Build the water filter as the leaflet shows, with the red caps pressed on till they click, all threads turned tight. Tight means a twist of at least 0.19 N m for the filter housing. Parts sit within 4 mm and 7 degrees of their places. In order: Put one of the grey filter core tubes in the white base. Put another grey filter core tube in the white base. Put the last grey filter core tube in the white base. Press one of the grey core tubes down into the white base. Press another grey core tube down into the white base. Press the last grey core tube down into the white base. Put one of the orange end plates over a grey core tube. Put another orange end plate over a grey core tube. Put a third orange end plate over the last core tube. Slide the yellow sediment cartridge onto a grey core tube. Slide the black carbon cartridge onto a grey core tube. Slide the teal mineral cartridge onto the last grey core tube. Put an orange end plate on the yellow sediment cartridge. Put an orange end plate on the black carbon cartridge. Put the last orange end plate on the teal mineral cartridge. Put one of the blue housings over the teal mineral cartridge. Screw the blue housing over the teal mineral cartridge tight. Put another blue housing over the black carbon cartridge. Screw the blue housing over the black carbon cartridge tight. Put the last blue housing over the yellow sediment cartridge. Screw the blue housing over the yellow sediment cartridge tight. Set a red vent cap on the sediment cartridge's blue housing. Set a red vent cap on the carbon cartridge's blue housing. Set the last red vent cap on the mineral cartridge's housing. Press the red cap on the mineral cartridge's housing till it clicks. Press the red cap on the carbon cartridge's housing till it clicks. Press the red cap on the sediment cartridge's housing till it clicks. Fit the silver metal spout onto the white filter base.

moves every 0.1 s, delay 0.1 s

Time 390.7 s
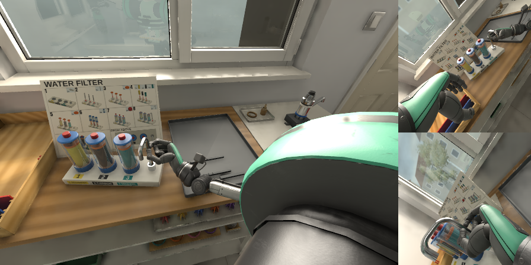C540 R459605349401488499500495600000t521536606i519556608m506545563r490543556l478542551e578594289 L388573280501600499484499401050t515486624i521421625m504421625r488420622l473418609e390515175 E455537

hold
R501507499t499514491i503485490
R501504499499500499500t500503499i501497499
R501502499t500499500i500501500
R501500499500500500500t500498500
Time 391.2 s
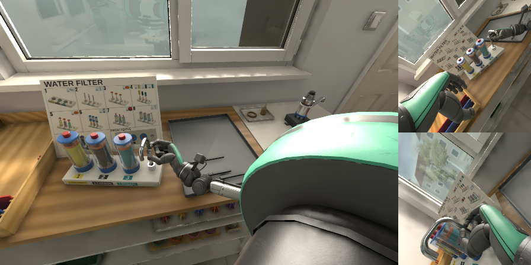C540 R459605349401488499499496600000t522536607i519556609m506545563r490543556l478542551e579594289 L388573280501600499484499401050t515486624i521421625m504421625r488420622l473418609e391515175 E455537

R501498499t499498500i499502500
R503499500t500497500i500502500
R513500500t499493500i499508499m500499503r500499502l500499502
R525499501t498499500i500504499m500499506r500497503l500498504
